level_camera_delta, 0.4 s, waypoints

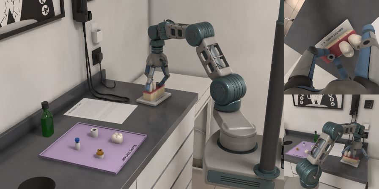R 67 755 1932, 0 100 0, -90 0 43, 24, tips 0 -22 158, 115 0 145, 0 22 158, -115 0 146. Camera 837, 0 39 92, 100 1 0

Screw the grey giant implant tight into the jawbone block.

R501500500500414500500t500500500i505500495m500500500r494500495
